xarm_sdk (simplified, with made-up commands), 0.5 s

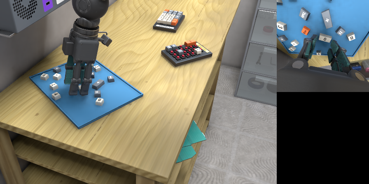R 884 -311 38, 21 16 -97, -61 79 0, 44. Camera 555 317 539, 19 -77 -61, -97 -25 1
arm.set_servo_cartesian([883.8, -311.1, 38.0, -180.0, 15.0, -142.4])
arm.set_gripper_position(335)

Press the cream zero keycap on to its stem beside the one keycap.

arm.set_servo_cartesian([883.4, -311.7, 37.2, -179.9, 15.0, -142.4])
arm.set_gripper_position(214)
